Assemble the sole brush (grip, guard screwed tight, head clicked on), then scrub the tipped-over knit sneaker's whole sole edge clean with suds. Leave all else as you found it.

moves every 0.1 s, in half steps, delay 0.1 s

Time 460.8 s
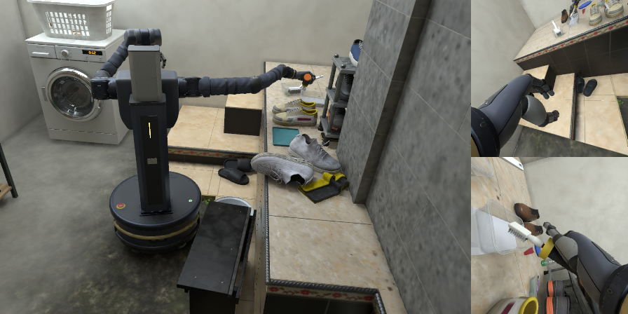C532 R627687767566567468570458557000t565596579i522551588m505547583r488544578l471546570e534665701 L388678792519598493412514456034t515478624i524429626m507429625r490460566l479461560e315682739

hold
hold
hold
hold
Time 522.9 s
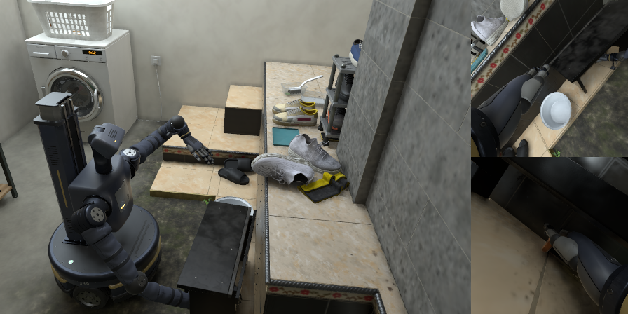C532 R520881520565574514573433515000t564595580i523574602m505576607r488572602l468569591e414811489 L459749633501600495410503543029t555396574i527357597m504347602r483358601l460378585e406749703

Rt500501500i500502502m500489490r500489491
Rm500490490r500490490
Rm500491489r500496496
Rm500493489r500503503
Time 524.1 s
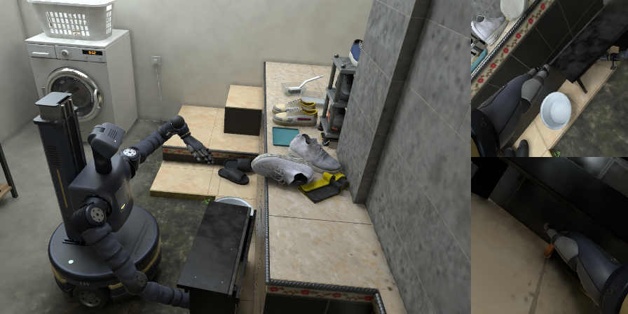C532 R520881520565574514573433515000t565595580i523568600m505556586r487555587l469561585e414811489 L459749633501600495410503543029t555396574i527357597m504347602r483358601l460378585e406749703

Rm500499498
R498500504m500499498r500499498l500499499
R497500508i500496496m500499498r500499498l500497498
R495500516i500495496m500499497r501498497
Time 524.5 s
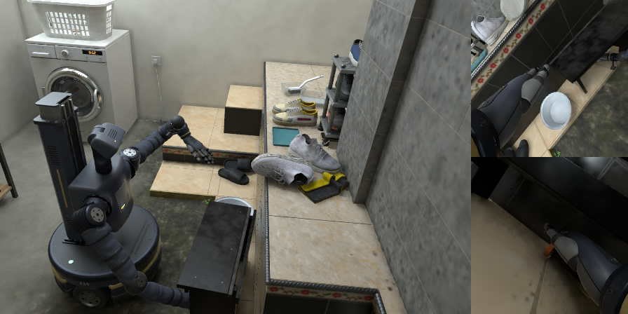C532 R520881521565574514573433515000t565595580i522567600m505555584r487554585l469560584e413812489 L459749633501600495410503543029t555396574i527357597m504347602r483358601l460378585e406749703

R494498522l501497498
R494498526i500497498m500499497r500499498l501499499e498502504
R494498526i500497497m500499497r500499498l501499499
R490498525r500499498l500499499
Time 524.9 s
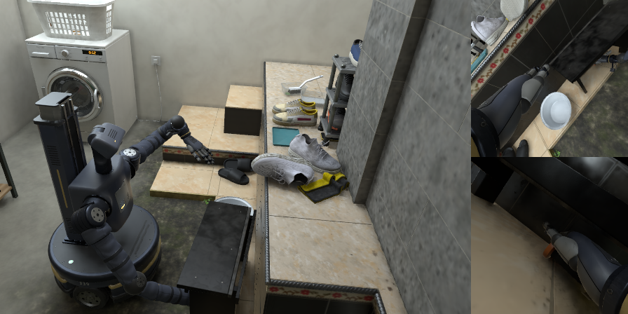C532 R519881526565574514573433515000t566595580i522565599m505553583r488552582l470557582e412812490 L460749633501600495410503543029t555396574i527357597m504347602r483358601l460378585e406749703

R485500521i500497497m500499497r500499498
R471500516498496500500i500497497r500499498l500499499
R459498511498494500500i500495495r500499497l500498498
R453498507500494500500i500495495m500499496r500499497l500498497
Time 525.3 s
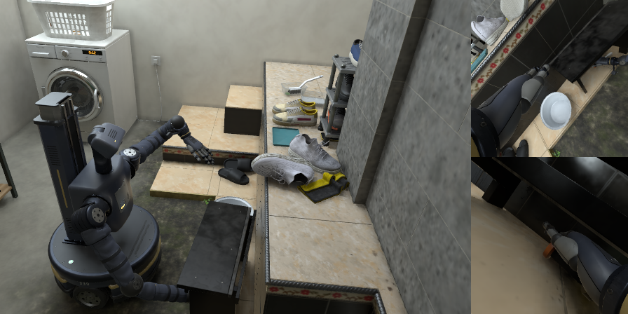C532 R514881530565574515572433517000t566595580i522564599m505553582r488551579l470555581e409815489 L460749633501600495410503543029t555396574i527357597m504347602r483358601l460378585e406749703

R452498505500494500500i500495495r500499497l500498497
R452500505500494500500i500496497m500499496r500499497
R453500507502494500500m500499496r500499497
R453498507500494500500r500499497l500499499
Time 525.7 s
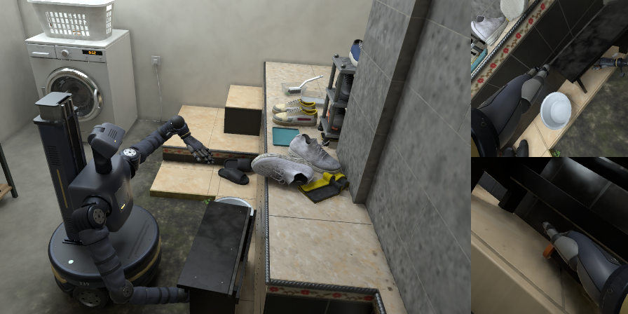C532 R503880531565574518572433520000t566595579i522563599m505552582r488549575l470553578e400817482 L460749633501600495410503543029t555396574i527357597m504347602r483358601l460378585e406749703

R452500505500494500500i500496496m500499496r500499497e472498472
R452498505500494500500r500499497l501499499e474496472
R452496503500494500500r500499497l501499499e472496472
R450492501500492500500i501496496m500499495r500499497
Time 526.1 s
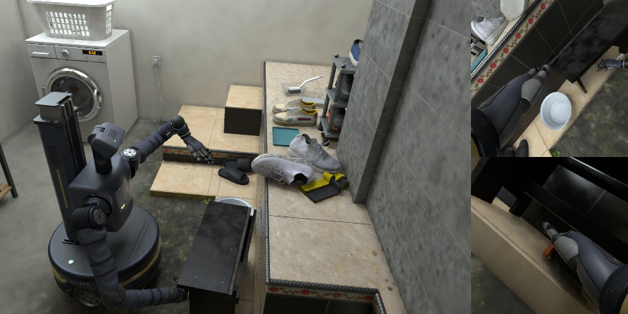C532 R493880532564574520571433523000t566595579i521562599m505551582r488548571l470552577e394817476 L460749633501600495410503543029t555396574i527357597m504347602r483358601l460378585e406749703

R448488498500490500500r500500497l500499499
R444482494500488500500r500500497l500499499 Lr500501500
R443476490500486500500i500496497m500499496r500500497l500499499 Lr500497496
R443474486502486500500t497501499i499497497m500499496r500500497l500499499
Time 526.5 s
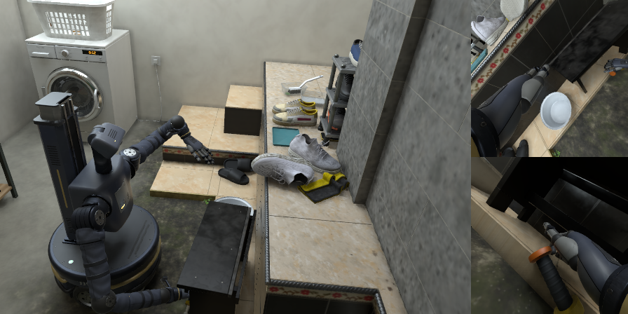C532 R481877531562574525568433529000t565596580i522558595m505550577r488548568l471551575e387814468 L460749633501600495410503543029t555396574i527357597m504347602r483360603l460378585e406749703

R445472482502486500500i499497497m500499496r500500497l500499499
R444470474500486500500t496502499i500497496m500500496r500500497l500499499
R442470468500488500500t494503499i500497496m500500496l500499499
R441472462500490500500t494503499i500497496m500500496r499500497l500499499
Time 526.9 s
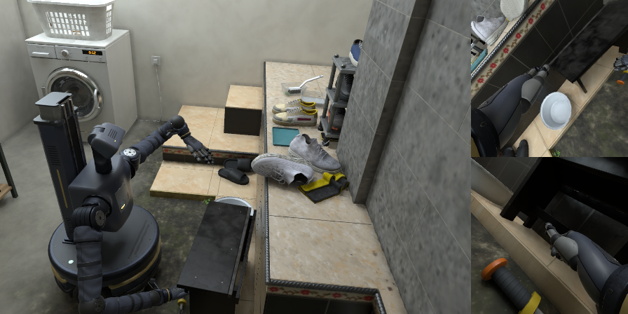C532 R468870527559574531565433535000t561597579i522554590m505549572r488548564l471550574e380807457 L459749633501600495410503543029t555396574i527357597m504347602r483358601l460378585e406749703

R446476462500492500500t495502499i500497496m500500497l500499498e479450454
R469488478i500498496m500500497r500500498
R492496493i500498496m500500497r500500498
Rt499500500i500498496m500500497r500500498l500499498
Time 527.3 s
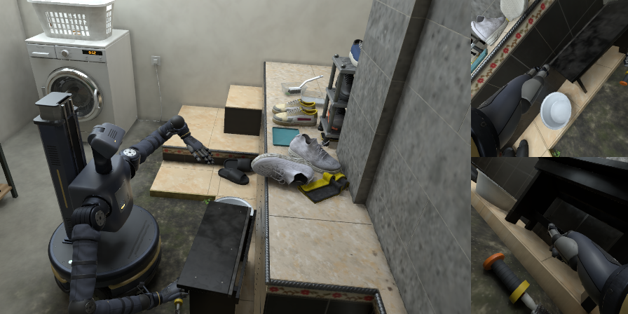C532 R459866521558574534564433538000t555600578i522551585m505549567r488548561l471549572e375798448 L459749633501600495410503543029t555396574i527357597m504347602r483358601l460378585e406749703

Ri500498496m500500497r500500498
R500500500i500498496m500500497r500501497
Ri500498496m500501497r500501497l500499498
Ri500499496m500501497
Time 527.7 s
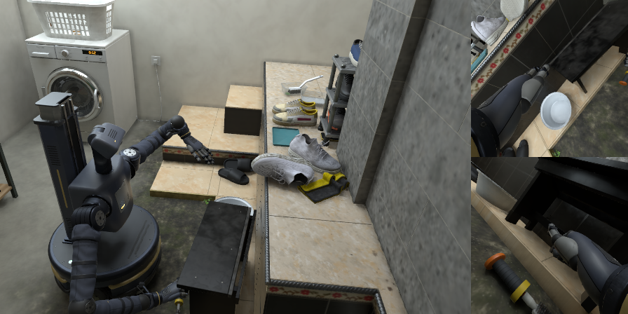C532 R459866521558574534564433538000t554600578i522548580m505549564r488547559l471548571e375797448 L459749633501600495410503543029t555396574i527357597m504347602r483358601l460378585e406749703

Ri500499496m500501497r500501497
Ri500499496m500501497r500501497l500499498
Ri500499496m500501497r500501497
Ri500499496m500501497r500501497
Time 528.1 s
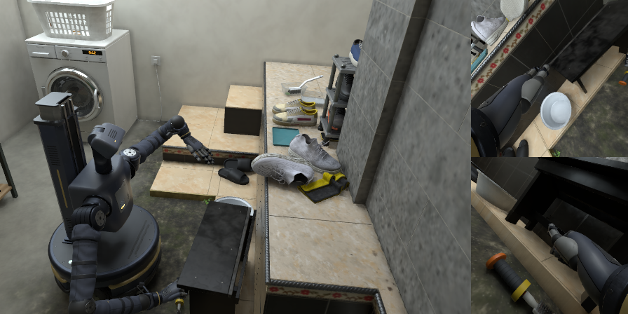C532 R459866521558574534564433538000t554600578i522547575m505549562r488546558l471547568e375797448 L459749633501600495410503543029t555396574i527357597m504347602r483358601l460378585e406749703

Ri500499496m500501497r500501497l500500498
Ri500499496m500501497 Lr500501500
Ri500500497m500501497r500501497 Lr500497496
Ri501500497m500501497l500500499
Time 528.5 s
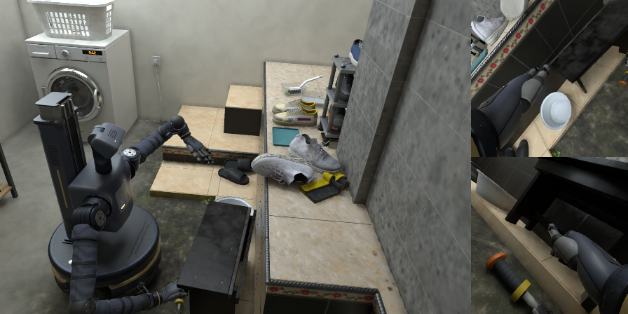C532 R459866521558574534564433538000t554600578i522546570m505547560r488545556l471546566e375798448 L459749633501600495410503543029t555396574i527357597m504347602r483360603l460378585e406749703

Ri501500497m500501497l500500499 Lr499495494
Ri500500497m500501497r499501497l500500499
Ri500500497m500501497l500500499 B499500495
Ri500500497m500501497l500500499 B496500483
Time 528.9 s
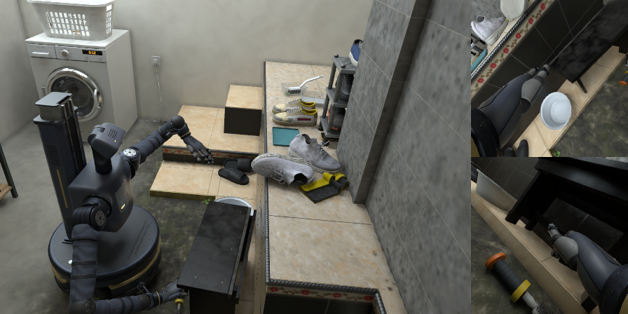C532 R459866521558574534564433538000t554600578i522546566m505546558r488544554l471547565e375798448 L460749633501600495410503543029t555396574i527357597m504347602r483358601l460378585e406749703

Ri500500497m500501497r500501497l500500499 Lr500501500 B492500465
R498500498i500500497m500501497l500500499 L500500498r500497496 B488501450
Ri500501497m500501497l500500499 B486501439
Ri500501497m500501497r500501497l500500499 L500500498 B485501434
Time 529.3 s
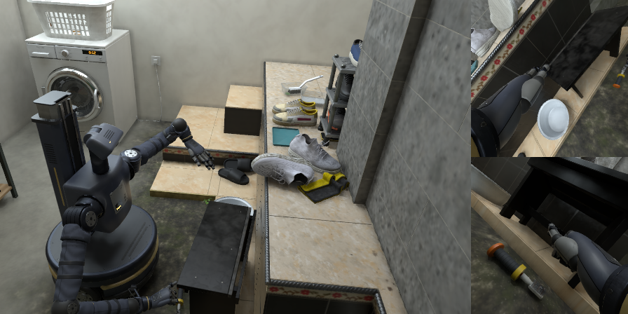C532 R448866509561574527568433531000t554600578i523546562m505545555r488543552l471547564e361797447 L462749621501600495415503553029t555396574i527357597m504347602r483359603l460378585e415749698

Ri500501497l500500499 B484501433
Ri500501497m500502498l500500499 B485501437
Rr500501498l500500499 Lr500501500 B487501446
Ri500501497r500501498l500500499 Lr500497496 B490500460
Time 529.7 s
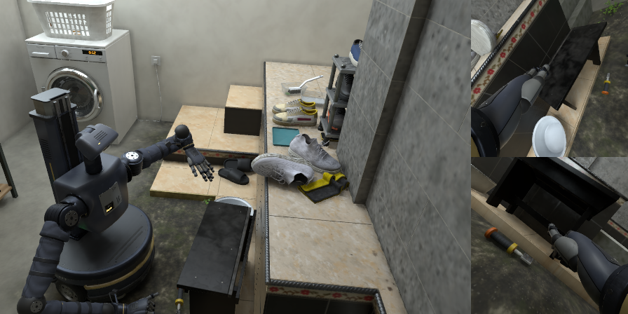C532 R428866493566574514572433517000t554600578i523547559m505545553r488543550l471547562e329797449 L463749600500600495427503568029t555396574i527357597m504347602r483358601l460378585e433749685

Rr500501498l500500499 B494500476
Ri501501497r500502498l500500499 L501500502
R503500501r500502498l500500499 L501500502
Rr500502498l500500499
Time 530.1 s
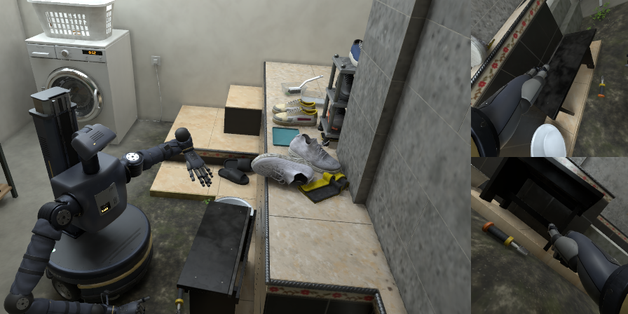C532 R420866489566574510573433512000t554600578i523547557m505545553r488542548l471547561e316797452 L462749593499600495432503573029t555396574i527357597m504347602r483358601l460378585e439749678

Rr500501498l500500499
Ri500502499l500500499
Rl500500499
Rl500500499
Rl500500499
Rl500500499 Lr500501500
